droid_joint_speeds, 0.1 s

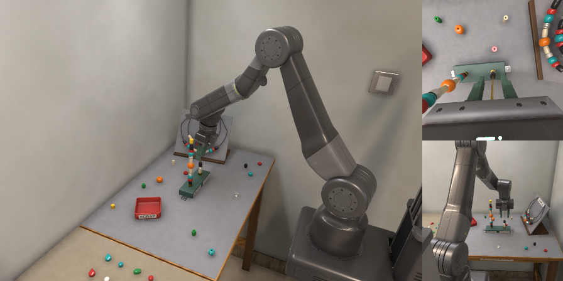R joints 14 45 82 4 44 -17, 594 -191 122, 17 0 -98, 0 -100 0, 34. Torso joints 443. Base. Camera 162 775 748, 33 -82 -47, -91 -40 5

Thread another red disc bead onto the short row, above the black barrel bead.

[-0.02, 0.15, -0.39, -0.02, 0.40, 0.31, 0.69, 0.000, 0.000, 0.000, 0.00]
